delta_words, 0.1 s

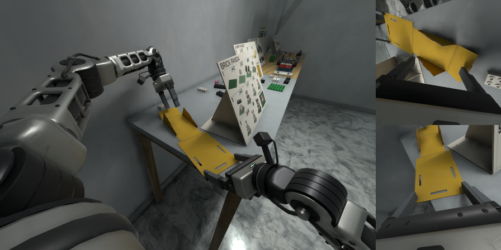R 107 327 254, -42 57 71, 86 0 51, 110. L -72 272 532, 37 87 -33, -47 48 74, 110. Base. Head 38 36. Camera 345, 0 58 81, 100 0 0

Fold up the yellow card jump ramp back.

R right 1 down 10 near 1 tipnear 1 tipright 1 L left 8 down 4 away 15 tipaway 6 cw 1 tipleft 7 B500500500
